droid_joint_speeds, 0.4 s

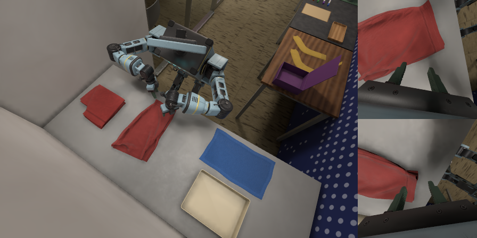R joints 131 31 -85 123 -83 79 -26, 407 -36 877, 3 27 -96, -88 -45 -15, 55. L joints 135 40 -82 104 103 -94 -56, 510 155 935, 3 -14 -99, -85 52 -10, 55. Torso joints 281. Base. Camera 903 465 1907, -37 -21 -90, -56 82 4

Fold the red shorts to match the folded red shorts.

[-0.04, 0.01, -0.01, -0.03, -0.05, -0.07, 0.27, 0.50, -0.14, 0.22, 0.05, 0.50, -0.10, 0.26, 0.89, 0.50, -0.001, 0.000, 0.000, 0.000]
